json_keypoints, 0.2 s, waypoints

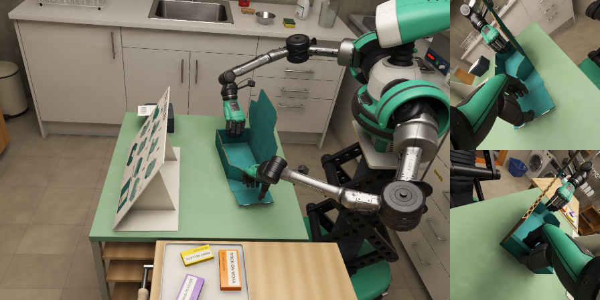R 520 -95 849, -1 0 -100, -42 91 1, 9, tips 15 33 124, 21 59 125, 4 55 126, -12 53 122, -28 55 110. L 435 213 840, 3 -5 -100, -25 97 -6, 41, tips 15 -19 124, 21 -75 126, 4 -75 125, -12 -76 122, -28 -78 109. Base. Camera 572 1133 1683, -1 -80 -60, -99 -5 9
{"right": {"points": [520.8, -95.0, 969.1, 525.8, -107.8, 849.0, 513.7, -81.7, 849.2], "thumb": [15.1, 33.4, 124.4], "index": [21.2, 59.0, 125.3], "middle": [3.9, 55.4, 125.9], "ring": [-12.3, 53.4, 122.1], "little": [-28.0, 55.2, 109.7]}, "left": {"points": [432.0, 219.6, 959.6, 427.3, 242.7, 838.0, 442.6, 184.0, 841.5], "thumb": [15.0, -19.0, 124.3], "index": [21.2, -75.0, 125.6], "middle": [4.1, -74.8, 125.0], "ring": [-12.2, -75.7, 121.8], "little": [-27.7, -77.7, 109.1]}, "base": [0.0, 0.0, 0.000]}

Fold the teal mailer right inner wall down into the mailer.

{"right": {"points": [520.7, -95.0, 969.1, 523.9, -103.8, 849.0, 515.5, -85.6, 849.1], "thumb": [16.1, 48.4, 120.4], "index": [20.2, 53.0, 123.3], "middle": [3.9, 53.4, 123.9], "ring": [-12.2, 52.3, 122.0], "little": [-27.9, 54.1, 109.6]}, "left": {"points": [431.9, 219.6, 959.6, 427.3, 242.6, 838.0, 442.6, 184.0, 841.5], "thumb": [14.4, -19.2, 124.1], "index": [21.3, -75.0, 125.6], "middle": [4.1, -74.7, 125.0], "ring": [-12.3, -75.5, 121.8], "little": [-27.5, -77.8, 109.1]}}
